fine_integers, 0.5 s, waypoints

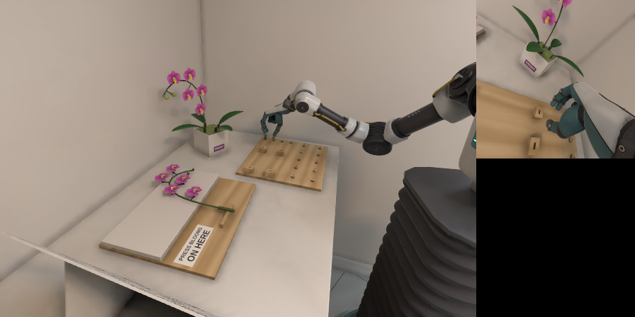R 548 -482 914, 10 -6 -99, 89 -44 11, 27, tips 15 26 124, 23 68 125, 6 68 125, -10 40 66, -21 39 60. Base. Camera 502 583 1333, 15 -87 -46, -98 -18 2
54822,-48222,91427,25820,16040,813,2748,1501,2559,12442,2328,6818,12547,614,6797,12505,-998,4042,6623,-2135,3920,5963,0,0,0

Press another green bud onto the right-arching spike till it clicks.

54071,-58995,90296,27658,14364,140,2745,1495,2567,12443,2327,6838,12551,612,6816,12511,-1001,4051,6634,-2055,3921,5913,2,13,-1
